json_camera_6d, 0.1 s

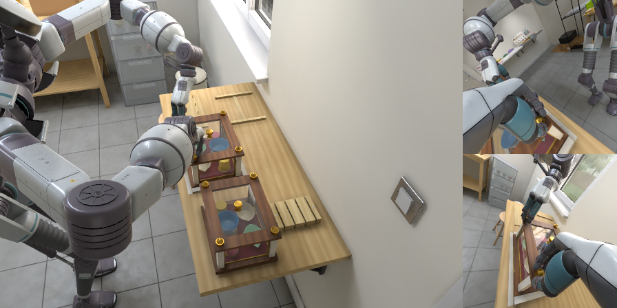R -139 7 1287, -1 72 69, 31 -65 69, 14, tips 22 40 153, 34 73 154, 9 77 154. L -201 -149 1446, 0 73 69, 15 -68 72, 14, tips 22 -40 153, 33 -72 154, 8 -76 154. Base. Camera 1067, 1 -72 -70
{"right": {"position": [-0.139, 0.007, 1.287], "rotation": [-0.951, -0.221, 0.214, 0.307, -0.654, 0.691], "gripper": 0.014, "thumb": [0.022, 0.040, 0.153], "index": [0.034, 0.073, 0.154], "middle": [0.009, 0.077, 0.154]}, "left": {"position": [-0.201, -0.149, 1.446], "rotation": [-0.989, -0.104, 0.105, 0.147, -0.681, 0.718], "gripper": 0.014, "thumb": [0.022, -0.040, 0.153], "index": [0.033, -0.072, 0.154], "middle": [0.008, -0.076, 0.154]}, "base": [0.000, 0.000, 0.000]}

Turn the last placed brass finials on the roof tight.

{"right": {"position": [-0.136, 0.008, 1.287], "rotation": [-0.849, -0.369, 0.379, 0.529, -0.584, 0.616], "gripper": 0.000, "thumb": [0.021, 0.053, 0.149], "index": [0.033, 0.067, 0.152], "middle": [0.009, 0.072, 0.152]}, "left": {"position": [-0.201, -0.149, 1.445], "rotation": [-0.917, -0.285, 0.278, 0.398, -0.634, 0.663], "gripper": 0.000, "thumb": [0.021, -0.053, 0.149], "index": [0.033, -0.068, 0.152], "middle": [0.008, -0.069, 0.151]}, "base": [0.000, 0.000, 0.000]}
